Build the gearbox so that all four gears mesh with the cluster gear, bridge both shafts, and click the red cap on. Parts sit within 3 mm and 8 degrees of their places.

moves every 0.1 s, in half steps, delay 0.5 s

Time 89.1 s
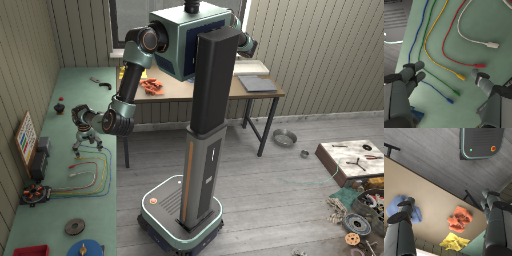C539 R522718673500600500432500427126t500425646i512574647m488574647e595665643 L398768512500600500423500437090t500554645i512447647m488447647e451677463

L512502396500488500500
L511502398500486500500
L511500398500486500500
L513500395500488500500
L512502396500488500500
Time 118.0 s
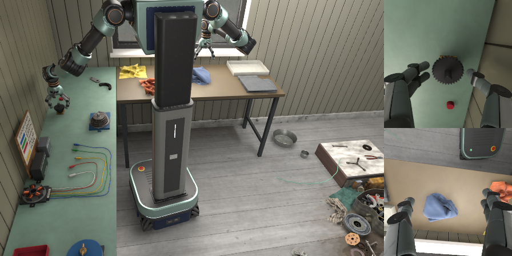C539 R540718712500600500408500461126t500425646i512574647m488574647e595665654 L322774618500600501402500479071t500545645i512457646m488456646e375677573

Lt500495500i500505500m500505500
Lt500495500i500505500m500505500
Lt500495500i500505500m500505500
Lt500495500i500505500m500505500
Lt500495500i500505500m500505500
Lt500500501i500500501
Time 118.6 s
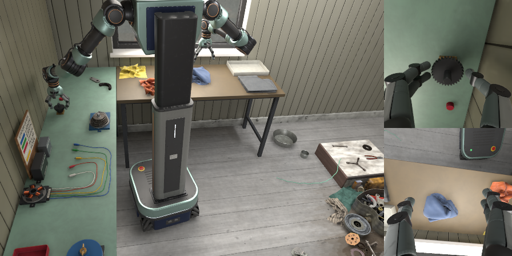C539 R540718712500600500408500461126t500425646i512574647m488574647e595665654 L322774618500600501402500478063t500541645i512461646m488460646e375677573

Lt500493499i500505500m500504500
Lt500485497i500511498m500510499
Lt500479494i500516496m500515497
Li500515497
L501490499t500479495i500517497m500516497
L503476500
L503456500
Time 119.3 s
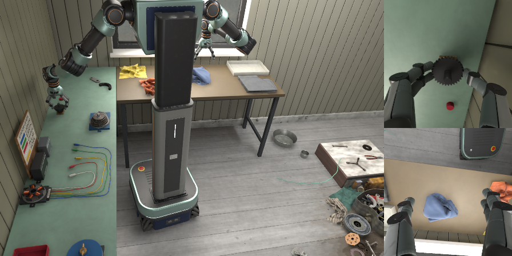C539 R540718712500600500408500461126t500425646i512574647m488574647e594665654 L322774618500600501402500478051t500534645i512467647m488466646e375677573

L507440498
L523432496
L544436494
L570452492
L590476491
L604488491
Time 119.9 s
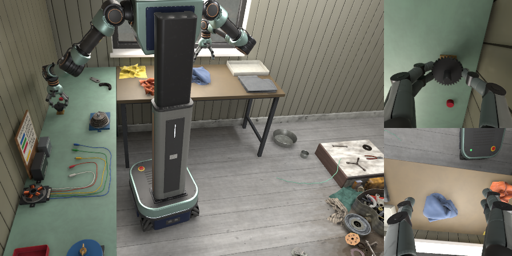C539 R539718712500600500408500461126t500425646i512574647m488574647e595665654 L322769618500600501402500478050t500534645i512467647m488467647e373674567

L606492492
L609496489
L609496489
L606496489
L603496489
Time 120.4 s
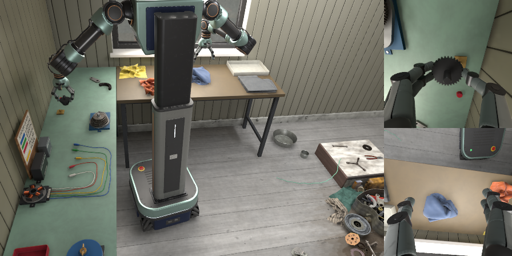C539 R540718712500600500408500461126t500425646i512574647m488574647e595665654 L339758616499600500402500478050t500534646i512467647m488467647e374666551

L593496491
L579498492
L555500494
L538502497
L523502496
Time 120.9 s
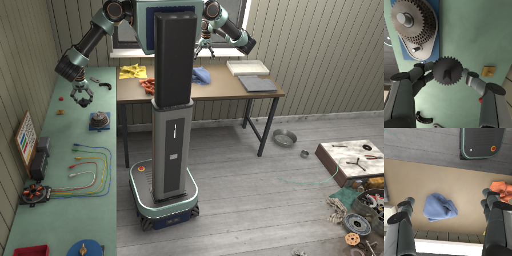C539 R540718712500600500408500461126t500425646i512574647m488574647e594665654 L367758614499600501402500478050t500534646i512467647m488467647e387670542

L513504498
L506502500
hold
hold
hold
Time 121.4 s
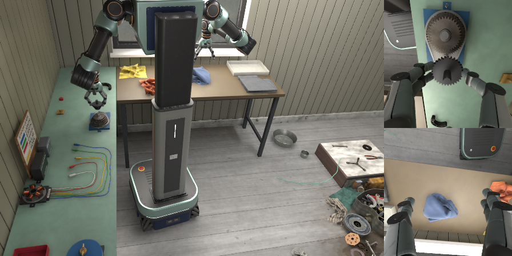C539 R540718712500600500408500461126t500425646i512574647m488574647e594665654 L384759613500600501402500478050t500534646i512467647m488466647e400675539

L500498497499500499500
L498502496
L499506499
L500510500
L501512499
L501512499
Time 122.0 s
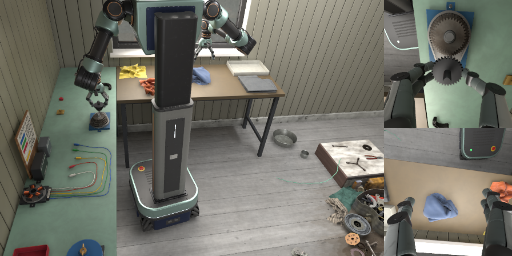C539 R540718712500600500408500461126t500425646i512574647m488574647e594665654 L385761613500600500402500478050t500534646i512467647m488466647e402676539

L501516499
L501522499
L501520499
L501514499
L501508499
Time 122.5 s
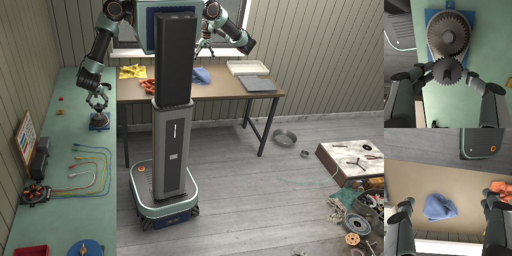C539 R540718712500600500408500461126t500425646i512574647m488574647e594665654 L385764613501600500402501479050t500534646i512467647m488466647e404678541

L500504500
hold
hold
L500502497t500485496i500513497m500512497
L501500499t500495499i500504499m500504499
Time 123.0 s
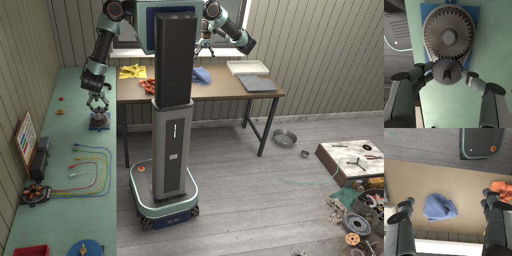C539 R540718712500600500408500461126t500425646i512574647m488574647e594665654 L385770613501600500402501478050t500534646i512467647m488466647e407681543

Lt500501500i500499500m500499500
L500496497t500502500i500498500m500498500
L500486497t500502500i500496500m500496500
L500476497t500503500i500496500m500496500
L501474499t500504500i500495500m500495500
L501476499i500497500m500497500
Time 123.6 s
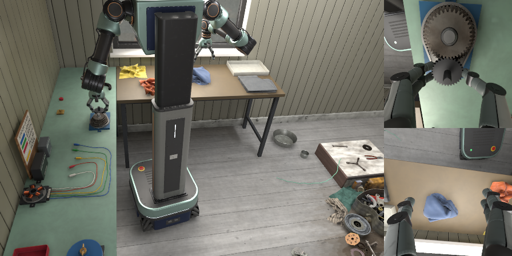C539 R540718712500600500408500461126t500425646i512574647m488574647e594665654 L385771613500600500402500479051t500535645i512467647m488466646e407681543

L500482500m500499500
L499490499
L500494497
hold
hold
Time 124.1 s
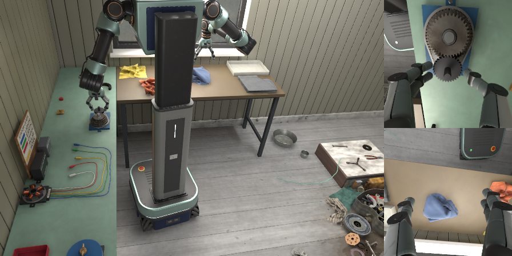C539 R540718712500600500408500461126t500425646i512574647m488574647e594665654 L385766613500600500402500478061t500539646i512461647m488461646e405679541

hold
B503500496
B513501483
B526501466
B538501451
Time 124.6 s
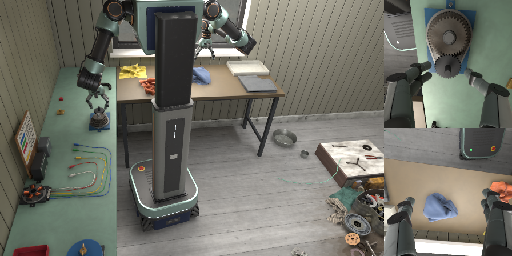C539 R540718712500600500408500461126t500425646i512574647m488574647e594665654 L385764612501600500402501478063t500540646i512461647m488460646e404678541

B546501441
B550501435
B549501436
B545500441
B536500452
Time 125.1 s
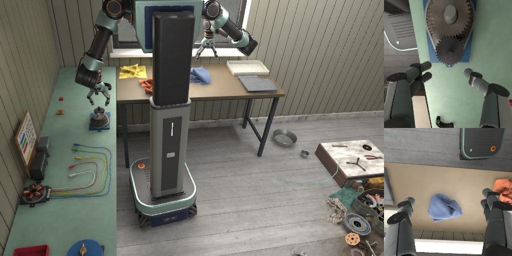C539 R547718714500600500405500469126t500425646i512574647m488574647e595665653 L383764630500600500401500487063t500540646i512461647m488460646e395678557

B522501470
L501496493501500501500 B509501486
hold
L498498493
hold
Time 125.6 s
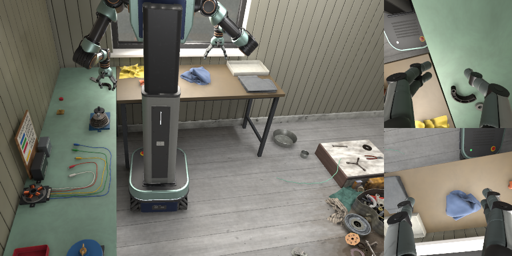C539 R563719723500600500400500492126t500425646i512574647m488574647e598665651 L385765677501600499400501510063t500540646i512461647m488460646e381678602

hold
hold
hold
hold
hold
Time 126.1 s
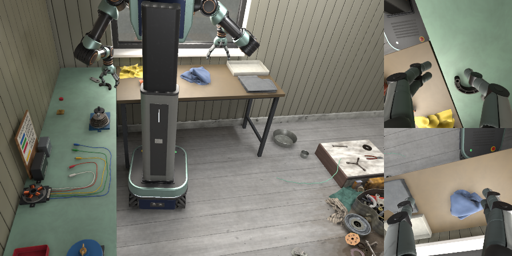C539 R565718721500600500400500494126t500425646i512574647m488574647e598665650 L386764680500600500401500512063t500540646i512461647m488460646e380678606

L493500504500494500500t500497500i500503500m500503500
L485502516500488500500t500495500i500505500m500505500
L474502528500482500500t500495500i500505500m500505500
L466504537500474500500t500495500i500505500m500505500
L459506544500468500500t500499500i500501500m500501500
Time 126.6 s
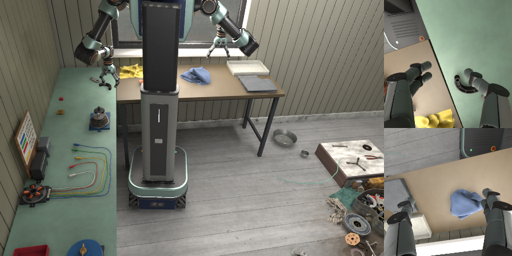C539 R565718722500600500400500494126t500425646i512574647m488574647e597665650 L386764681500600500401500512063t500540646i512461647m488460646e380678607

L455506548500464500500t500494499i500505499m500504499
L455506551500464500500t500498500i500503500m500503500
L454504553501464501500t500494499i500505499m500505500
L452504551501464501500t500500501i500501500m500501500
L454506550500462500500t500501500
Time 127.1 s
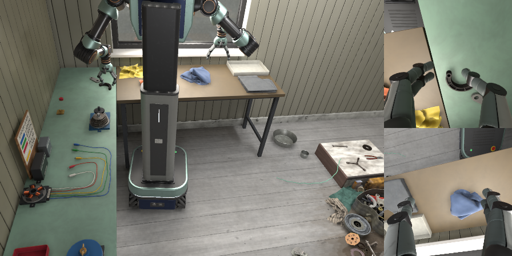C539 R565718722500600500400500494126t500425646i512574647m488574647e597665650 L378765689500600499400500492051t500535646i512466647m488466647e376680615

L455506551500462500500m500499500
L455506551501464501500i500499500
L454506550501464501500
L455504548500464500500
L456504550500464500500
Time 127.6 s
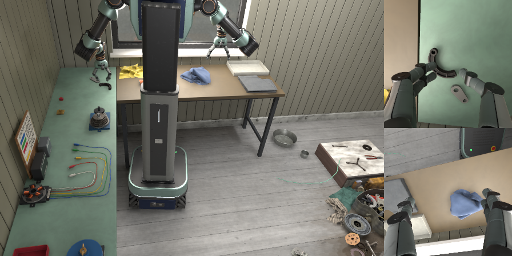C539 R565718722500600500400500494126t500425646i512574647m488574647e597665650 L365767703500600499409500458044t500531646i512470646m488469646e373682629

L456506550501466501500
L465506538501472501500
L471506531501476501500
L481506520501484501500
L488506513500490500500
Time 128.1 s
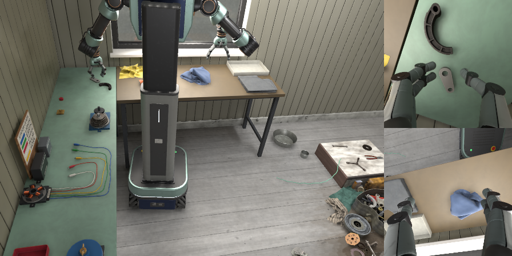C539 R565718722500600500400500494126t500425646i512574647m488574647e598665650 L353769717501600499429500430046t500532645i512469646m488469646e372684646

L492506506500494500500
L494504503
L499502501
hold
hold
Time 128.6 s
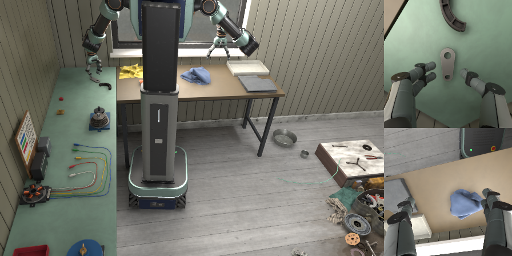C539 R565718722500600500400500494126t500425646i512574647m488574647e598665650 L346772725500600500444500417046t500532645i512469646m488469646e373683657

hold
L500510497500498500500
L500524497500496500500
L499532499
L499532499
L501526499
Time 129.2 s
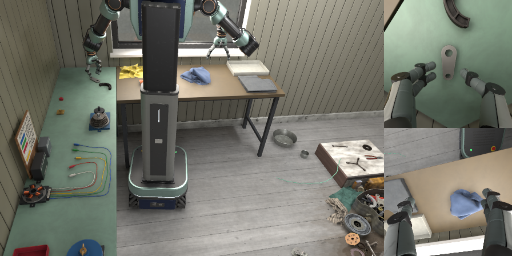C539 R565718722500600500400500494126t500425646i512574647m488574647e598665650 L345773726500600500445500417046t500532645i512469646m488469646e374683659

L501518499
L499512499
L499508499
hold
hold
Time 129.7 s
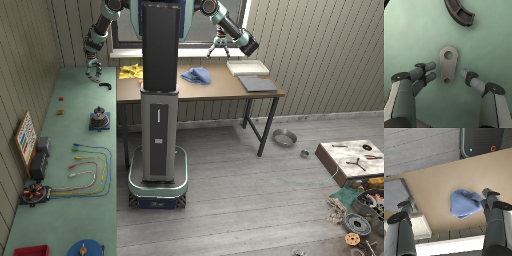C539 R565718723500600500400500494126t500425646i512574647m488574647e598665650 L345780726500600500446500416046t500532645i512469646m488469646e377683664

hold
Lt500496500i500504500m500504500
hold
Lt500496500
Lt500496500i500504500m500504500
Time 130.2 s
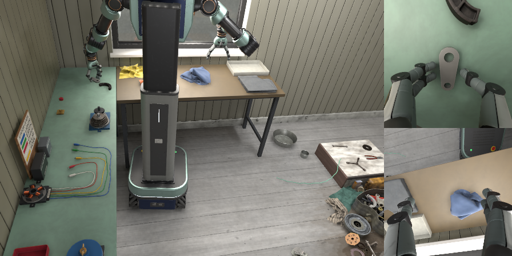C539 R565719722500600500400500494126t500425646i512574647m488574647e598665650 L345782726500600500446500416046t500532645i512469646m488469646e377682666

L500502497500498500500t500496500i500504500m500504500
Lt500496500i500504500
L501502499500500500500t500495500i500504500m500504500
Li500504500m500504500
Lt500495500
Lt500495500i500504500m500504500
Lt500500499i500499500
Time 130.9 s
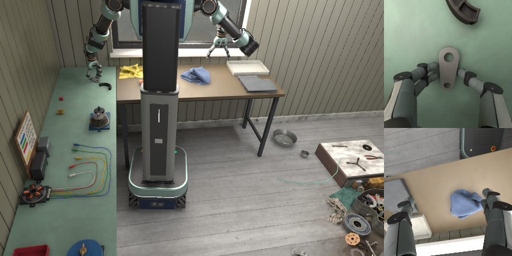C539 R565718722500600500400500494126t500425646i512574647m488574647e598665650 L345782726500600500447500415036t500528645i512475646m488475646e377682666

Lt500498499i500501500m500501500
Lt500493498i500504499m500503499
Lt500488497i500506498m500505498
L501496496i500507498m500506498
L501482496t500489497i500508498
L501460496m500507498
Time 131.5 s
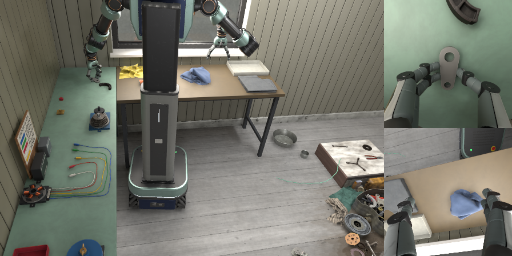C539 R565718722500600500400500494126t500425646i512574647m488574647e598665650 L345782726500600500447500415030t500525645i512477646m488479646e377682666

L503438494
L516434482
L537440466
L547460456
L544482459
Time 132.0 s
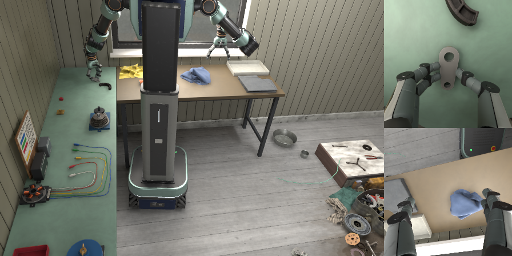C539 R565718723500600500400500494126t500425646i512574647m488574647e598665650 L345778726500600500447500415027t500523645i512478646m488479646e376683662

L533498471
L523504481
L514506488
L507506493
L504504496
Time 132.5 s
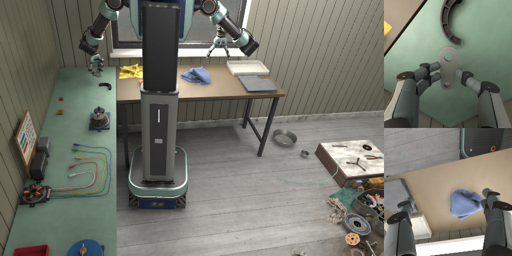C539 R565718722500600500400500494126t500425646i512574647m488574647e598665650 L354766718500600500447500415027t500523645i512478646m488479646e372683644

hold
hold
L499498499
hold
hold
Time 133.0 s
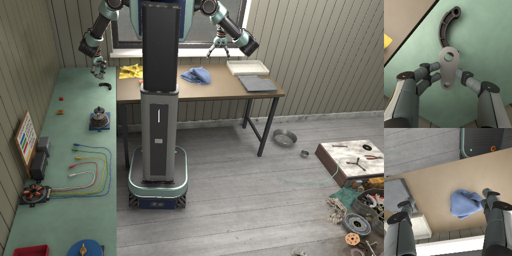C539 R565718722500600500400500494126t500425646i512574647m488574647e598665650 L357768715500600500447500415027t500523645i512478646m488479646e373684641

B499500501
B494502510
B486505524
B481507531
L497498492 B484506525
B491505513
B493507516
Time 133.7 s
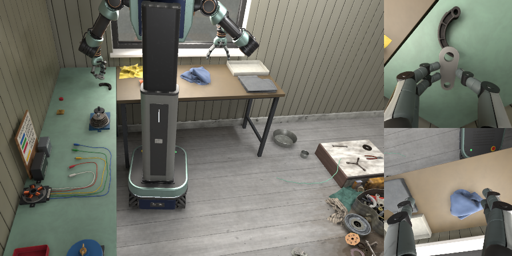C539 R564719723500600500400500493126t500425646i512574647m488574647e597665650 L356768713500600500448500415027t500523645i512478646m488479646e373684639

B488513531
B481519548
B475524558
B473525559
B475523555
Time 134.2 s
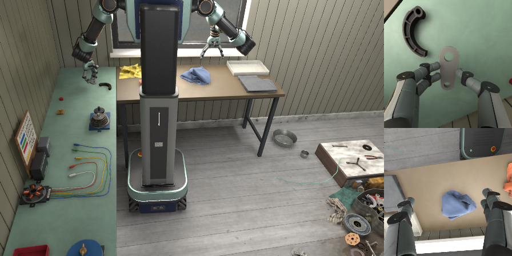C539 R553718721500600500401500484126t500425646i512574647m488574647e592665653 L347768694500600500455500411027t500523645i512478646m488479646e369684623

B482517541
B491510524
hold
hold
hold
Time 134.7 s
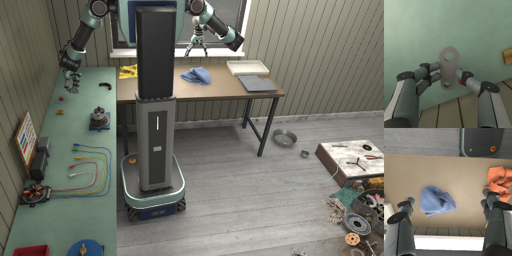C539 R521718720500600500406501465126t500425646i512574647m488574647e574665662 L325768652500600500474500404027t500523645i512478646m488479646e362684587

hold
hold
hold
hold
hold
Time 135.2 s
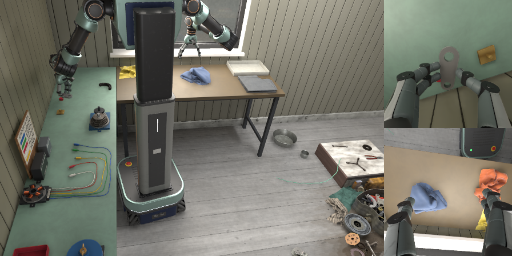C539 R516719722500600499408500461126t500425646i512574647m488574647e570665663 L322768646500600500478500403027t500523645i512478646m488479646e361684581

hold
hold
L512496490500506500500
L523494481500512500500
L540490472500520500500
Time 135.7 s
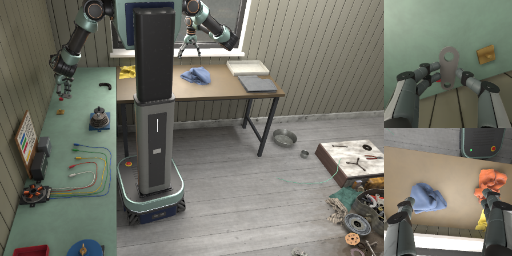C539 R515718721500600500408500461126t500425646i512574647m488574647e570665663 L322768645500600500478500403027t500523645i512478646m488479646e361684581

L554488466500526500500
L566488458500532500500
L572486452500536500500
L576486451501538499500
L573486454501536499500
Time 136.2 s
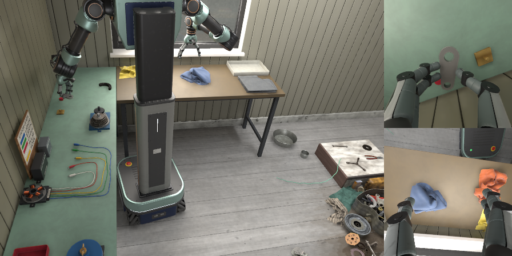C539 R515718721500600500408500461126t500425646i512574647m488574647e570665663 L327767642500600500470500405027t500523645i512478646m488479646e363683575

L575486452500538500500
L573486451500538500500
L575488452499536499500
L573488454499536499500
L576486451500538500500
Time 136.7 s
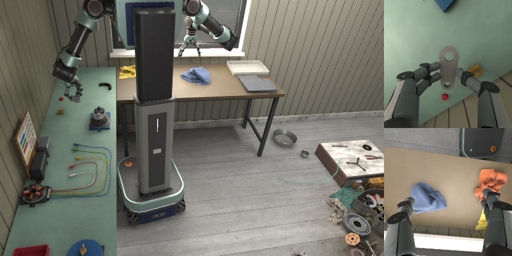C539 R516718721500600500408500461126t500425646i512574647m488574647e570665663 L346764630500600500440500420027t500523645i512478646m488479646e370679558

L573486451500536500500
L572486452499536499500
L569488455500536500500
L558490461500530500500
L547494470500522500500
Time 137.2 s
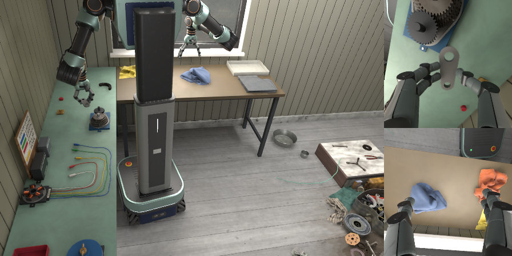C539 R516718721500600500408500461126t500425646i512574647m488574647e570665663 L366761617500600500416500446027t500523645i512478646m488479646e382674544

L533498479499516499500
L522502485500512497500
L511504491
L505506494500502500500
hold
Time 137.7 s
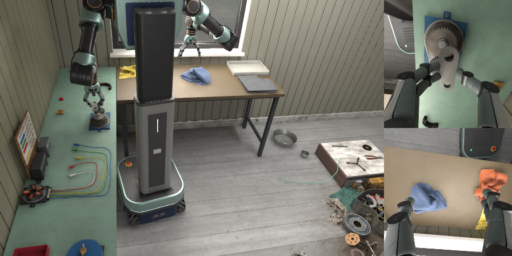C539 R516718721500600500408500461126t500425646i512574647m488574647e570665663 L384758606499600500404499472027t500523645i512478646m488479646e401669535

hold
hold
L499500499
hold
L499502501
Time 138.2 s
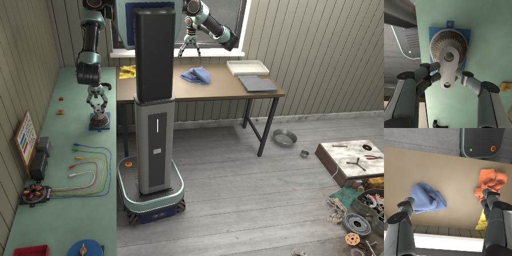C539 R516718721500600500408500461126t500425646i512574647m488574647e570665663 L387759604500600500402500478027t500523645i512478646m488479646e406667535

L497506503
L499512501
L499516501
L499518499
L499520499
L500520500
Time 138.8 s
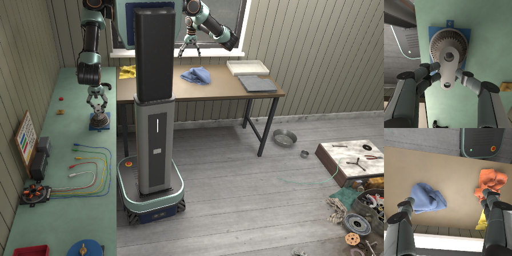C539 R516718721500600500408500461126t500425646i512574647m488574647e570665663 L387760605500600500402500478027t500523645i512478646m488479646e406668535

L500520500
L499518499
L499510499
L500504500
hold
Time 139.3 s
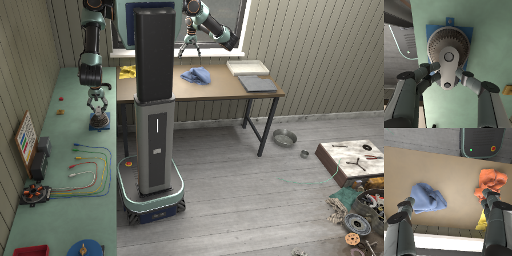C539 R516718721500600500408500461126t500425646i512574647m488574647e570665663 L387765605500600500402500478027t500523645i512478646m488479646e408670537

hold
Lt500495499i500504499m500504499
Lt500501500i500501500m500501500
L500500497t500501500i500498500m500498500
L499496499t500502500i500497500m500497500
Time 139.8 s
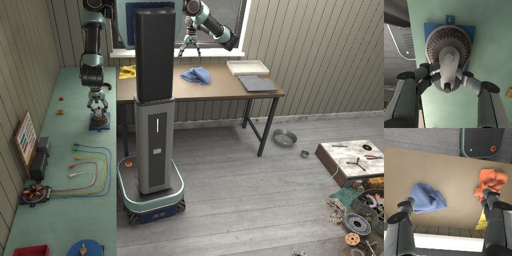C539 R516718721500600500408500461126t500425646i512574647m488574647e570665663 L387768605500600500402500478027t500523645i512478646m488479646e408671538

L497484500t500503500i500496500m500496500
L494470503500498500500t500505500i500495500m500494500
L478460512500494500500m500494500
L457458526500488500500t500503500
L435476541501484499500
L423498551501480499500
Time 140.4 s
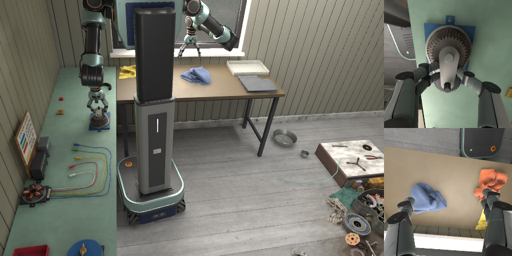C539 R516718721500600500408500461126t500425646i512574647m488574647e570665663 L386766605500600500402500478033t500526645i512475646m488477646e408671538

L417510554500478500500
L416512555500478500500i500499500
L414514554500478500500
L416514553500478500500
L416514555500478500500
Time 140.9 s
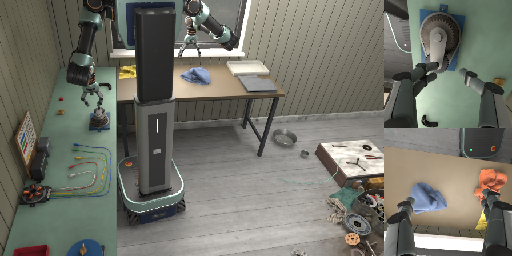C539 R516718721500600500408500461126t500425646i512574647m488574647e570665663 L374759613500600500406500466042t500530645i512471646m488471646e388672540

L416514555500480500500
L417512554501480501500
L418512552500478503500
L417514554500478503500
L418514552500478500500
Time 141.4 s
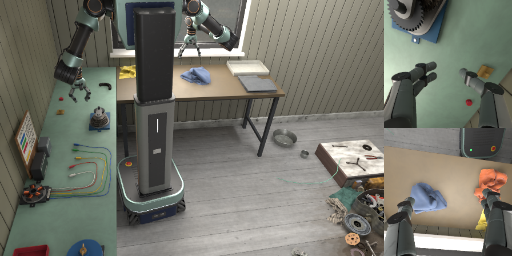C539 R516718721500600500408500461126t500425646i512574647m488574647e570665663 L350763628501600500415501447043t500530645i512470646m488471646e371679556

L420512551500480500500
L424512549501480501500
L435512541501484501500
L451510529500488503500
L468508520500490503500
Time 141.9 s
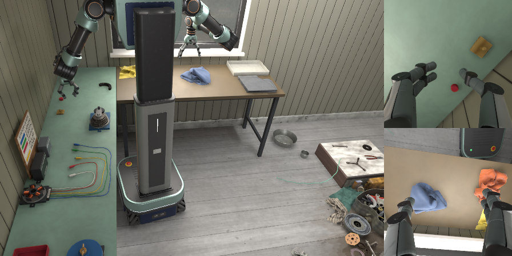C539 R516718721500600500408500461126t500425646i512574647m488574647e570665663 L327768643501600500427500431043t500530645i512470646m488471646e363684577

L481508512
L489506506500498500500
L496506502
hold
hold
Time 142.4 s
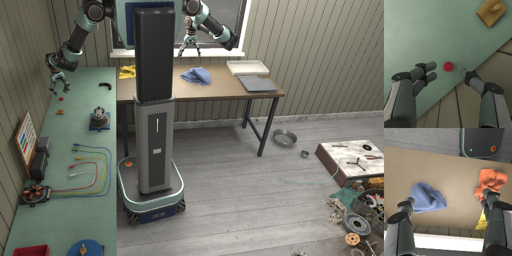C539 R515718721500600500408500461126t500425646i512574647m488574647e570665663 L311771653500600500438500422043t500530645i512470646m488471646e358684596

hold
L501510496
L503524494501500501500
L501532496
L500532497
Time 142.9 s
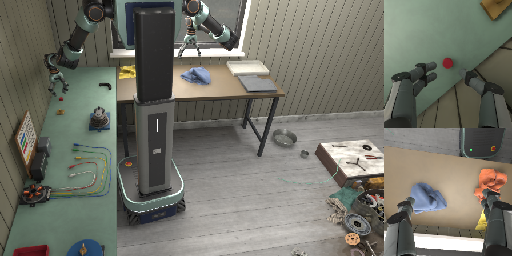C539 R515718721500600500408500461126t500425646i512574647m488574647e570665663 L309772654500600500439500421043t500530645i512470646m488471646e357683599

L501526499
L501520499
L501512499
L500506497
L499502499
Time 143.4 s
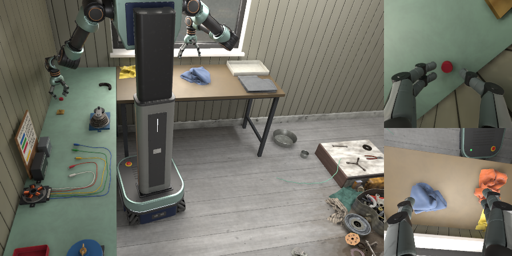C539 R515718721500600500408500461126t500425646i512574647m488574647e570665663 L309779654500600500439500421043t500530645i512470646m488471646e358684602

hold
hold
Li500500501
Lt500496501i500503501m500503501
Lt500495500i500504500m500504500
